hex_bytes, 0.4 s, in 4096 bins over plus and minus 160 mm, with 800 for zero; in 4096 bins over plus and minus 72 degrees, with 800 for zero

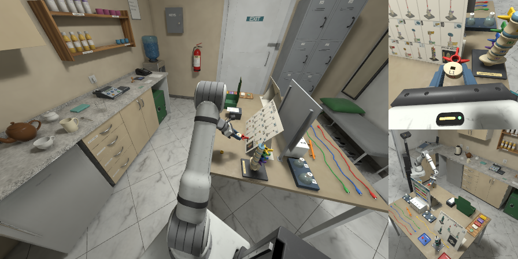R 295 583 644, 81 59 0, -1 1 -100, 39. Base. Head -52 39. Camera 743, 0 63 77, 100 0 0

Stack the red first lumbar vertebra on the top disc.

BF3A9C6FD82A8087E3FFF800800800800800
